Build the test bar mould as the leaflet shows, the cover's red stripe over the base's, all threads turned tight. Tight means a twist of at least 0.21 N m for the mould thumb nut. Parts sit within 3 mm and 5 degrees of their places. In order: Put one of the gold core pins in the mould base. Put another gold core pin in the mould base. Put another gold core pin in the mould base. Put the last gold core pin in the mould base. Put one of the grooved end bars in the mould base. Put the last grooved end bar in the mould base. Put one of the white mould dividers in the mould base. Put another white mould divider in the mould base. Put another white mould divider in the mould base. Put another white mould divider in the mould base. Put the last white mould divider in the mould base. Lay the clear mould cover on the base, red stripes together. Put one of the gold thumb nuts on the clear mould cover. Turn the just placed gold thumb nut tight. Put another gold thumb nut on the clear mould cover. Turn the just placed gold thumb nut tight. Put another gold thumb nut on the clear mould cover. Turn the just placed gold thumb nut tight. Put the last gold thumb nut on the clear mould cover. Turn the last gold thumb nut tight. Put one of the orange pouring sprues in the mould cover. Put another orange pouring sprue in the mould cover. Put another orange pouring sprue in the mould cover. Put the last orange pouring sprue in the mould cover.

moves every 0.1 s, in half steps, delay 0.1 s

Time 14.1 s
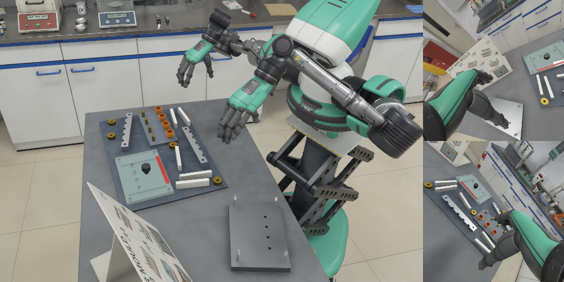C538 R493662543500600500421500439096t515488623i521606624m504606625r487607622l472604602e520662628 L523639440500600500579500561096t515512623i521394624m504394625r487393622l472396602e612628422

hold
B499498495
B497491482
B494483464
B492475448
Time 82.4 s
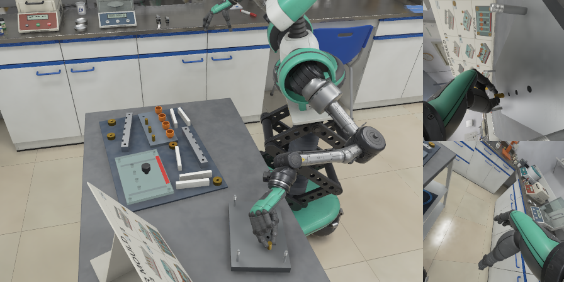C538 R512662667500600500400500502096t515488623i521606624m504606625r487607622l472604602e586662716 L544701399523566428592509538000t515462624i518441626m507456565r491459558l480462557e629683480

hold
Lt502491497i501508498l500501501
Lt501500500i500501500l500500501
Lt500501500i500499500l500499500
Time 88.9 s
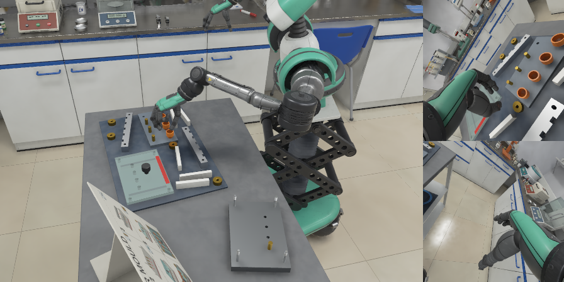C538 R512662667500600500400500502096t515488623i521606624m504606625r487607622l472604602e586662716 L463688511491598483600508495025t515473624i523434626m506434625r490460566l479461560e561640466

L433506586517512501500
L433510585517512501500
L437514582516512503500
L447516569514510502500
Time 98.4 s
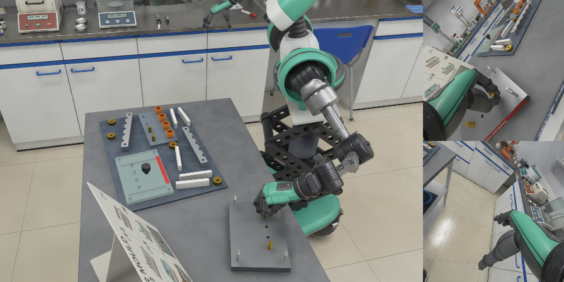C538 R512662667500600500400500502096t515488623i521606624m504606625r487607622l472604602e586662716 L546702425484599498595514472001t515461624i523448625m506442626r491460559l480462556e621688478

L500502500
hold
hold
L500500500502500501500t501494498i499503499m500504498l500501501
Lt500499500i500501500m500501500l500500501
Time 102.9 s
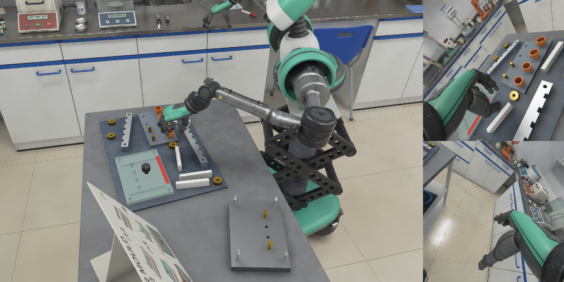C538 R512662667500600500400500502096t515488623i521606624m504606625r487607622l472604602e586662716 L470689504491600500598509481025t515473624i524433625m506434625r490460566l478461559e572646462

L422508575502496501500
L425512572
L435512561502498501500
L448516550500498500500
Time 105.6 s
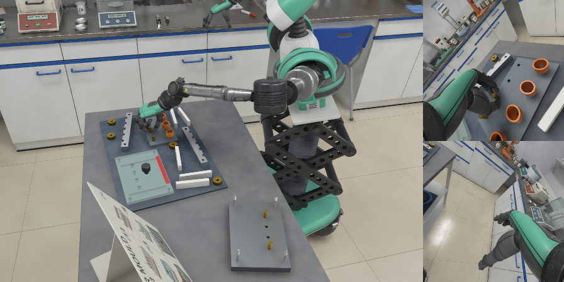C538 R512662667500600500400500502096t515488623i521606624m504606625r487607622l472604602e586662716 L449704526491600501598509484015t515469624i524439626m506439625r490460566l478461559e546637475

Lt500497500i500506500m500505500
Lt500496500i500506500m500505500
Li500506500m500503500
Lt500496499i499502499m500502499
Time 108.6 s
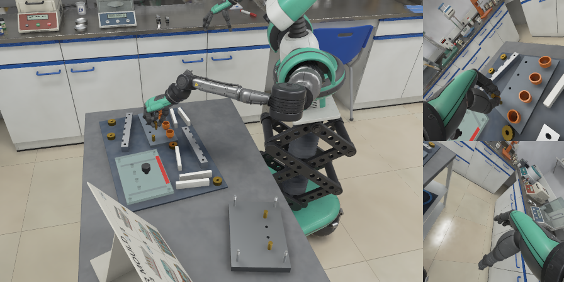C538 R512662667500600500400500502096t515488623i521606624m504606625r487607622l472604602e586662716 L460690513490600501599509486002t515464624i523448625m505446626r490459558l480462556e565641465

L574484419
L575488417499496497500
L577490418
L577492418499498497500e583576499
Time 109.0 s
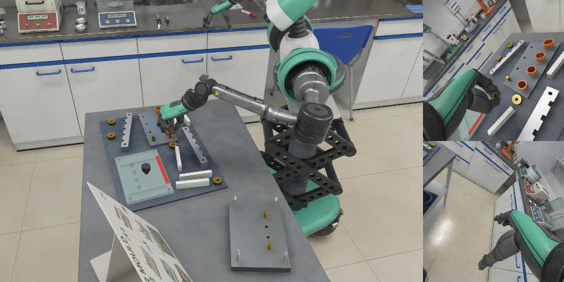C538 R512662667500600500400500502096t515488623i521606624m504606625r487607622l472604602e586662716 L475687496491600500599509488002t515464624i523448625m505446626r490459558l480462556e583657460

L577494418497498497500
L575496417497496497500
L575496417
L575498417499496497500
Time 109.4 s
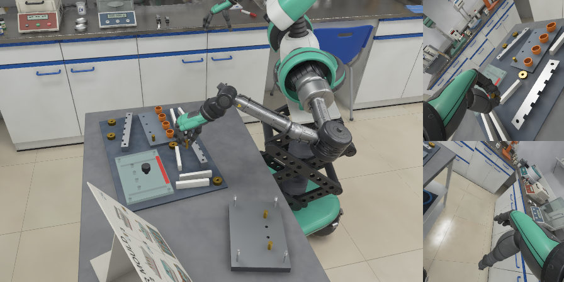C538 R513662667500600500400500502096t515488623i521606624m504606625r487607622l472604602e586662716 L488686482491600499599508490002t515464624i523448625m505446626r490459558l480462556e594667461

L577498418499496497500
L577500418499496497500e551538524
L575500417498496499500
L575502417
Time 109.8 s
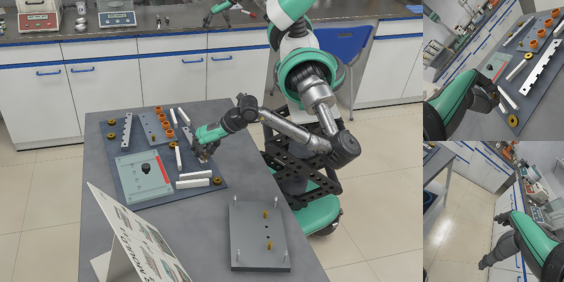C538 R512662667500600500400500502096t515488623i521606624m504606625r487607622l472604602e586662716 L504685463492600498599508492002t515464624i523448625m505446626r490459558l480462556e607679467

L575502417499496497500
L575504417
L575506417499496497500
L575508417
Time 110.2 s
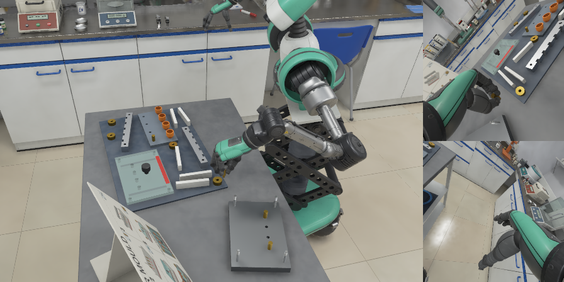C538 R512662667500600500400500502096t515488623i521606624m504606625r487607622l472604602e586662716 L519686446492600498600508494002t515464624i523448625m505446626r490459558l480462556e613684471

L574510419498496499500e521504511
L573512420498496499500
L572516422
L569518425498498499500
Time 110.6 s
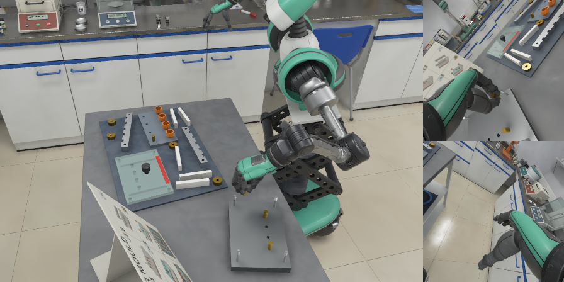C538 R512662667500600500400500502096t515488623i521606624m504606625r487607622l472604602e586662716 L534688430492600497600508497002t515464624i523448625m505446626r490459558l480462556e616685473

L558522436498498499500
L545526450497496497500
L528530471
L513530486
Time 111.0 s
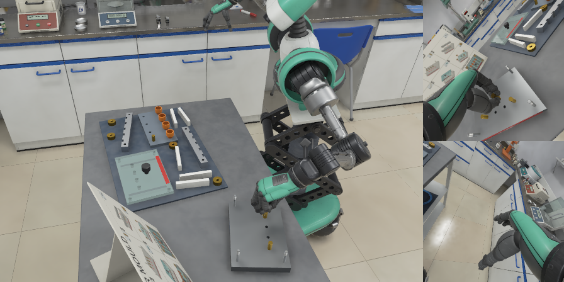C538 R512662667500600500400500502096t515488623i521606624m504606625r487607622l472604602e586662716 L544693417493600496600507498002t515464624i523448625m505446626r490459558l480462556e617686474

L503520497500500500500
hold
hold
hold
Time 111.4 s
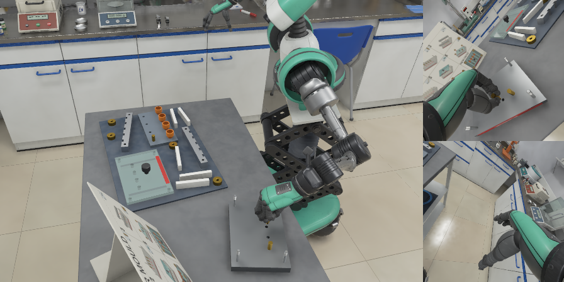C538 R512662667500600500400500502096t515488623i521606624m504606625r487607622l472604602e586662716 L545697416493600496600507499002t515464624i523448625m505446626r490459558l480462556e617686474

L500510500501500503500
L498522499
L501522498
L501512498
L500506500
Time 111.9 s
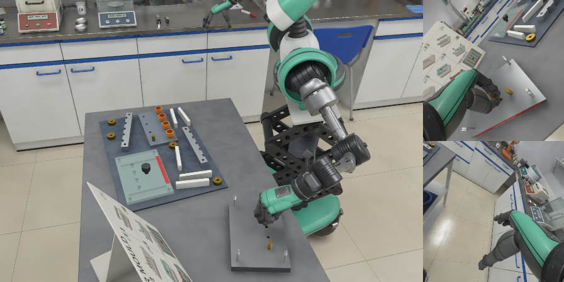C538 R512662667500600500400500502096t515488623i521606624m504606625r487607622l472604602e586662716 L545700416492600497600508498002t515464624i523448625m505446626r490459558l480462556e618688476

L499506502
L500506500
hold
L500500500
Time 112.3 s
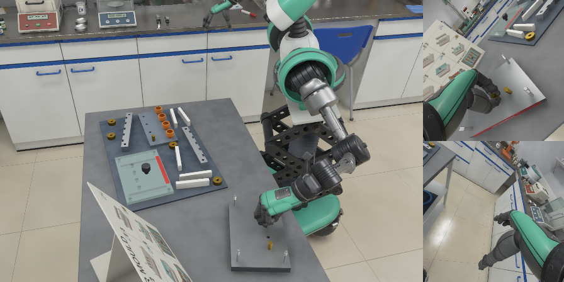C538 R512662667500600500400500502096t515488623i521606624m504606625r487607622l472604602e586662716 L545701416492600496600508499002t515464624i523448625m505446626r490459558l480462556e618688476

hold
hold
L500502500
L500506500
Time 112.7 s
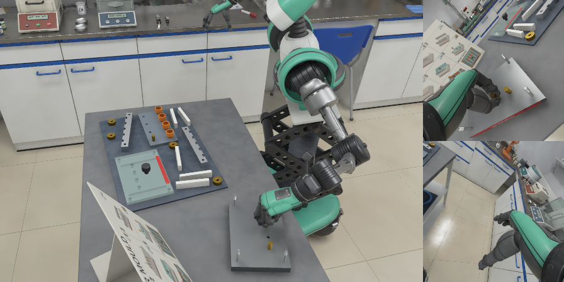C538 R512662667500600500400500502096t515488623i521606624m504606625r487607622l472604602e586662716 L545701416492600497600508499002t515464624i523448625m505446626r490459558l480462556e618688476

L500506500
L500506500
hold
hold
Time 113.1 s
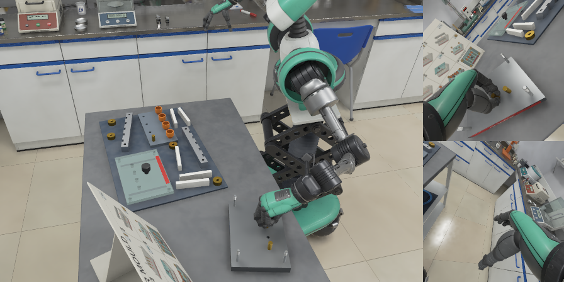C538 R512662667500600500400500502096t515488623i521606624m504606625r487607622l472604602e586662716 L545703416492600497600508499002t515464624i523448625m505446626r490459558l480462556e618689476

hold
Lt500494498i499503499m500504498l500501501
Lt500499500i500501500m500501500l500500501
Lt500501500i500499500m500499500l500499500
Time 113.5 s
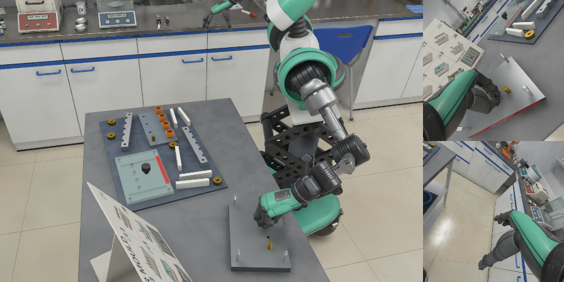C538 R512662667500600500400500502096t515488623i521606624m504606625r487607622l472604602e586662716 L545703416492600497600508499002t515464624i523448626m505446626r490459558l480463556e618689476

Lt500501500i500498500m500498500l500499499
Lt500502500i500497500m500497500
Lt500503500i500497500m500497500l501500500
Lt500508500i500490500m500490500r500500502l501500502
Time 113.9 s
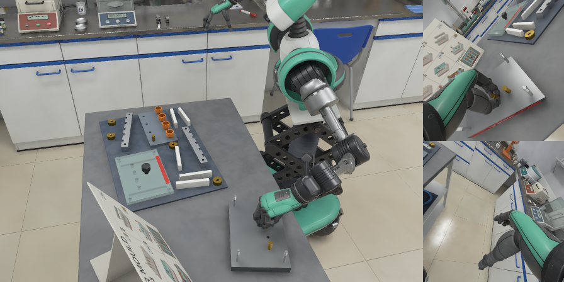C538 R512662667500600500400500502096t515488623i521606624m504606625r487607622l472604602e586662716 L545703416492600497600508499007t515466624i523445626m505443626r490459558l479462556e618689476

Lt500506500i500490500m501492500l500499503
Lt500503500r500501505
Lr500500504
Lt500499500r500500504l500500501
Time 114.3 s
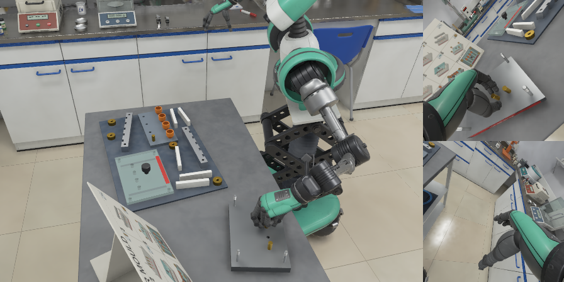C538 R512662667500600500400500502096t515488623i521606624m504606625r487607622l472604602e586662716 L545703416492600497600508499023t515473624i523435626m506435626r490460562l479461558e618689476

Lr500500502l500500501
Lr500500502
Lr500500502
hold
L500496500t500502500i500499500m500499499
L500486500
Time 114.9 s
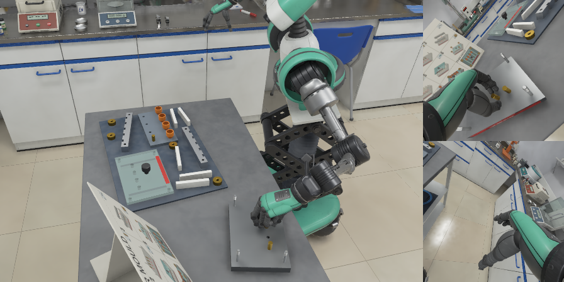C538 R512662667500600500400500502096t515488623i521606624m504606625r487607622l472604602e586662716 L545703416492600497600508499023t515472624i523434626m506434626r490459566l479461560e618689476

L500474500t500501500i500499500m500499500
L496460505e500482489
L488454512
L466458533502500501500
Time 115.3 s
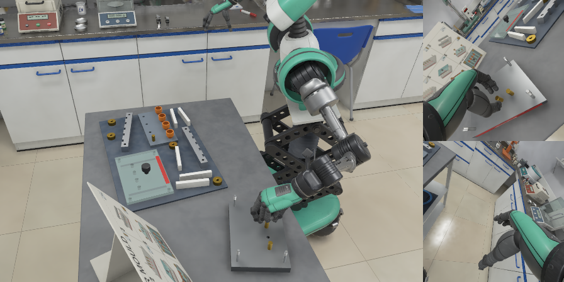C538 R512662667500600500400500502096t515488623i521606624m504606625r487607622l472604602e586662716 L544696417492600496600508499025t515473624i523434626m506433625r490459566l479461560e617686474

L445468557502498501500
L430478572
L425484579500498500500
L422488580502498501500
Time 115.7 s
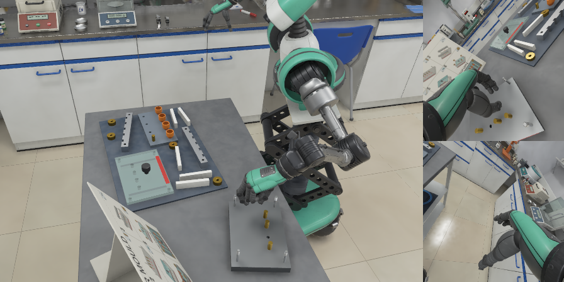C538 R512662667500600500400500502096t515488623i521606624m504606625r487607622l472604602e586662716 L532691431492600497600508500025t515473624i523434626m506433625r490459566l479461560e616686474

L422490580502496501500
L420490579e485484485
L420492579
L421494582501498503500
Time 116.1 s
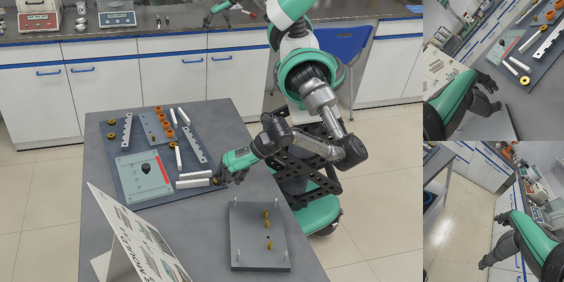C538 R512662667500600500400500502096t515488623i521606624m504606625r487607622l472604602e586662716 L516689447493600497600507502025t515473624i523433626m506433625r490459566l479461560e612684471

L421496582501496503500
L422496580
L422496580502498501500
L422498580502498501500
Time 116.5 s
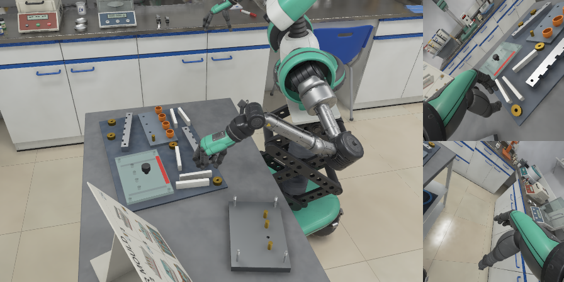C538 R512662667500600500400500502096t515488623i521606624m504606625r487607622l472604602e586662716 L500688464492600498600508504025t515473624i523433626m506433625r490459566l479461560e604678466

L422500580
L422500580499496502500
L421500582
L420500581501496503500
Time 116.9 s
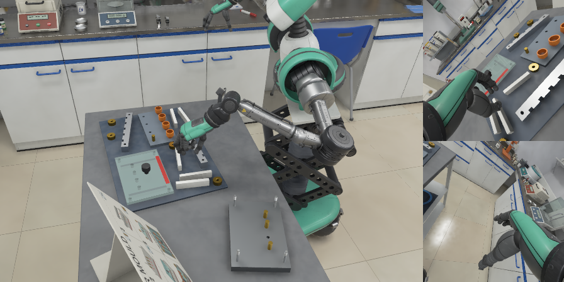C538 R512662667500600500400500502096t515488623i521606624m504606625r487607622l472604602e586662716 L485689480492600497599508506025t515473624i523433626m506433625r490459566l479461560e592666461

L420502579
L420504579502498501500
L422506580502498501500
L422508580e405418524
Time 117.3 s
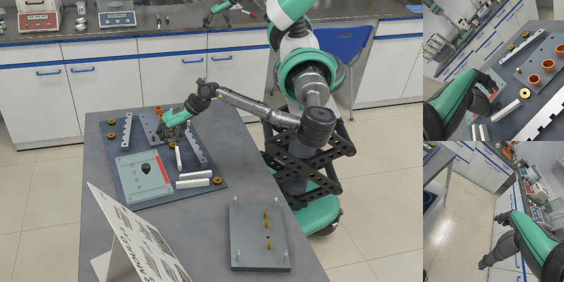C538 R512662667500600500400500502096t515488623i521606624m504606625r487607622l472604602e586662716 L469690497493600498599508508025t515473624i523433626m506433625r490459566l479461560e574647461

L424510576501496503500e407434534
L434514567e417454536
L447516551
L467522532
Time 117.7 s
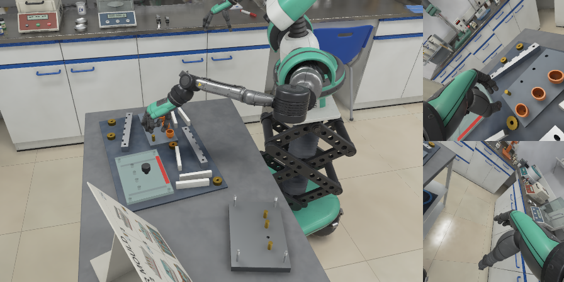C538 R512662667500600500400500502096t515488623i521606624m504606625r487607622l472604602e586662716 L456693511492600498599508510025t515473624i523433626m506433625r490459566l479461560e557636469

L483526514
L496518505
L500506500
hold
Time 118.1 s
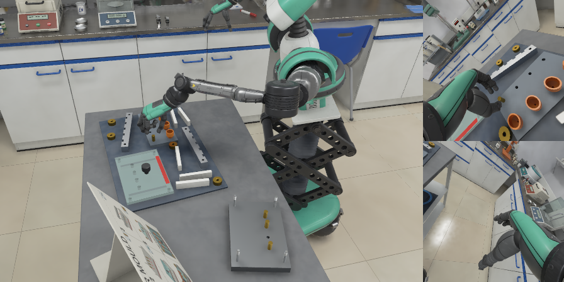C538 R512662667500600500400500502096t515488623i521606624m504606625r487607622l472604602e586662716 L454696513492600498599508510025t515473624i523433626m506433625r490459566l479461560e554636470

hold
hold
L500514500
L500526500
L500532500
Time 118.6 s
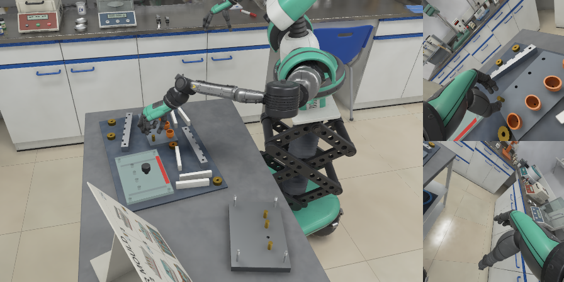C538 R512662667500600500400500502096t515488623i521606624m504606625r487607622l472604602e586662716 L454698513492600498599509510025t515473624i523433626m506433625r490459566l479461560e554636470

L500526500
L500520500
L500512500
hold
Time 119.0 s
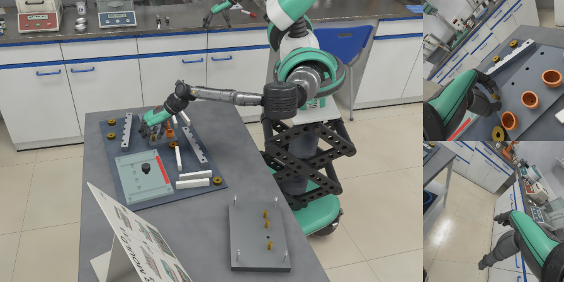C538 R512662667500600500400500502096t515488623i521606624m504606625r487607622l472604602e586662716 L454703513491600498599509510025t515473624i523433626m506433625r490459566l479461560e553637471

hold
hold
Lt500495500i500506500m500505500
hold
Lt500495500i500506500m500506500
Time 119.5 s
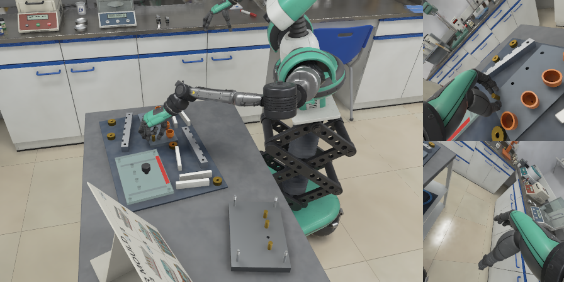C538 R512662667500600500400500502096t515488623i521606624m504606625r487607622l472604602e586662716 L454704513491600498599509510017t515470624i524438626m506437626r490459566l479461560e553637471

Lt500496500i500506500m500506500
Lt500496500i500506500m500506500
Lt500496500i500506500m500506500
Lt500496500i500507499m500506499
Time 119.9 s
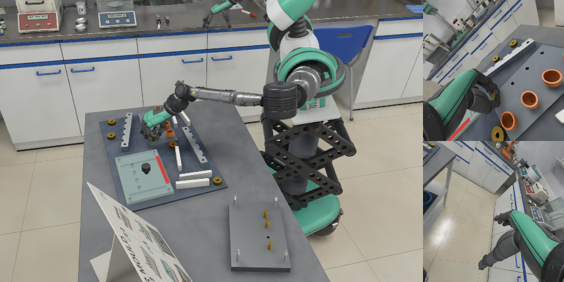C538 R512662667500600500400500502096t515488623i521606624m504606625r487607622l472604602e586662716 L454703513491600498599509510006t515465625i524445626m506443626r490459566l479461560e553637471

Lt500497499i500503499m500502499
Lt501489496i499504498m500505497r500500498l500499498
Lt502481493i498506497m499508495r500500497l501500497
Lt501487495i498505497m499506496l501499497
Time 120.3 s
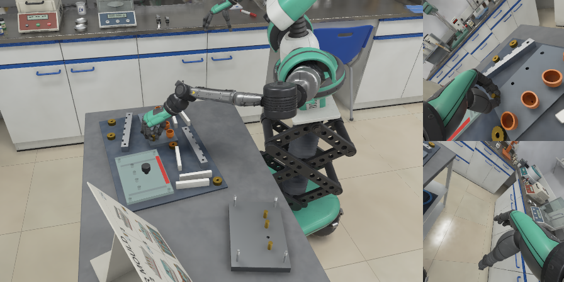C538 R512662667500600500400500502096t515488623i521606624m504606625r487607622l472604602e586662716 L454704513491600498599509510002t516463624i524447625m506445625r490459564l479461558e553637471

Lr500500497l501499497
Lt500489496i499505498m500506497r500500497
Ll500500498
Lr500500497l500500498
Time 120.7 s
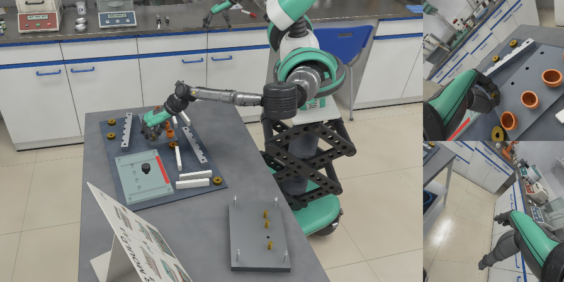C538 R512662667500600500400500502096t515488623i521606624m504606625r487607622l472604602e586662716 L454704513491600498599509510002t516463623i524447625m506444625r490459561l479460555e553637471

Ll501502501
Ll501501501
Ll501501502
Ll501501502
hold
Ll501501501
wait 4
L502480501
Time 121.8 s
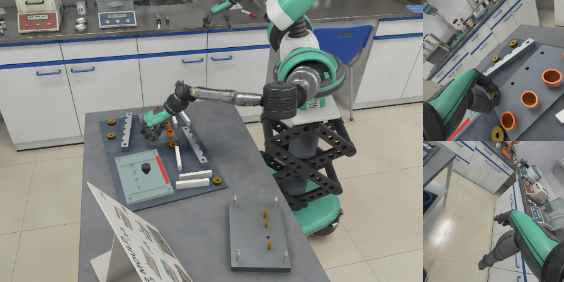C538 R512662667500600500400500502096t515488623i521606624m504606625r487607622l472604602e586662716 L454704513491600498599509510002t516463623i524447625m506444625r491459559l480463556e553637471

L504462495
L520452478
L540456456
L558464436500502500500
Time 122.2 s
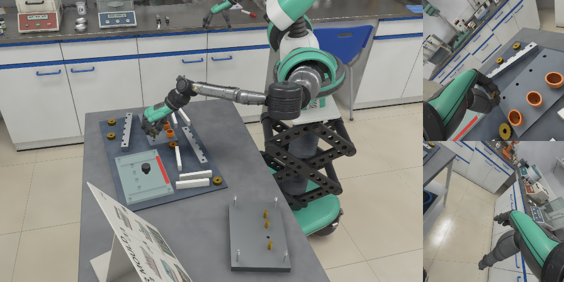C538 R512662667500600500400500502096t515488623i521606624m504606625r487607622l472604602e586662716 L458695509491600498599509510002t516463623i524447625m506444625r491459559l480463556e559638467

L568470423
L575478417500502500500
L577482416
L577488416498504499500
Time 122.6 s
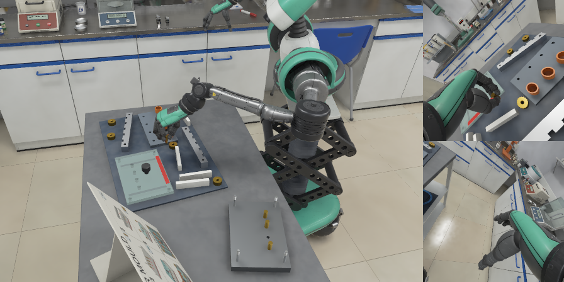C538 R512662667500600500400500502096t515488623i521606624m504606625r487607622l472604602e586662716 L472690492490600499599510509002t516463623i524447625m506444625r491459559l480463556e579652460

L576488415
L576490415e576580511
L577492416498502499500e571570517
L578494414498504499500e567562522
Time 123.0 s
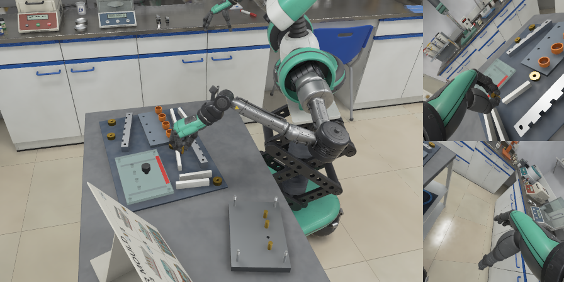C538 R512662667500600500400500502096t515488623i521606624m504606625r487607622l472604602e586662716 L487688475490599498599510507002t516463623i524447625m506444625r491459559l480463556e595669462

L578494414
L576494413
L576496413499502497500
L576496415498504499500
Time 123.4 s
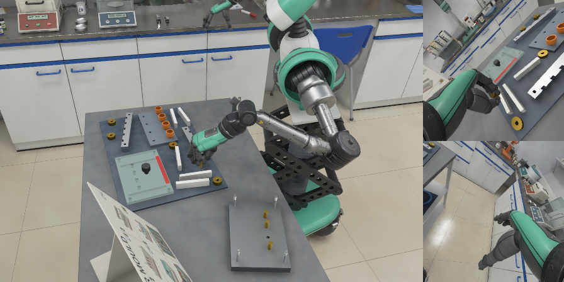C538 R513662667500600500400500502096t515488623i521606624m504606625r487607622l472604602e586662716 L500687460489599498599511505002t516463623i524447625m506444625r491459559l480463556e603678466

L576498415
L578500414500502500500
L578502414500502500500e522510514
L576502415498504499500
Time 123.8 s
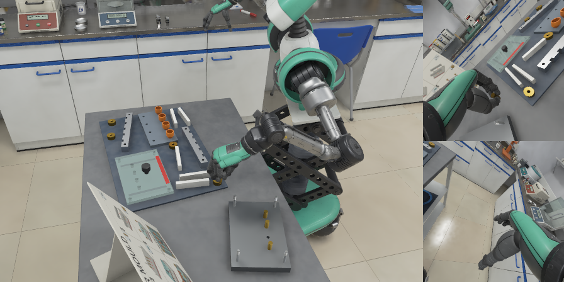C538 R512662667500600500400500502096t515488623i521606624m504606625r487607622l472604602e586662716 L515687443489599498599511503002t516463623i524447625m506444625r491459559l480463556e609684470

L575504417
L575506417498502499500
L575508417500502500500
L574512419
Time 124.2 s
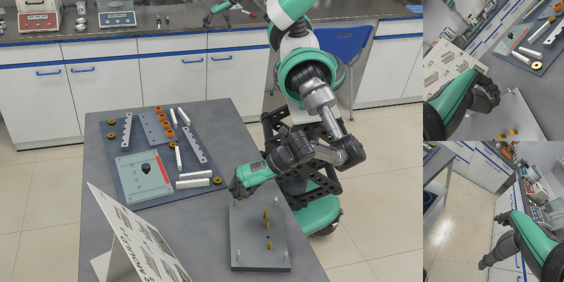C538 R512662667500600500400500502096t515488623i521606624m504606625r487607622l472604602e586662716 L531688423489599498599512500002t516463623i524447625m506444625r491459559l480463556e612685472

L571516421498502499500
L560520432498502499500
L546524448498502499500
L529528469
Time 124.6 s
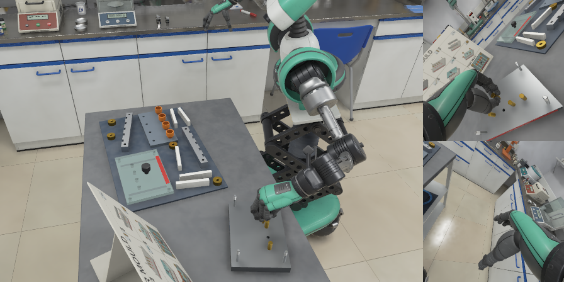C538 R513662667500600500400500502096t515488623i521606624m504606625r487607622l472604602e586662716 L544692409488599498599512499002t516463623i524447625m506444625r491459559l480463556e612684471

L513530484
L504520495
hold
hold
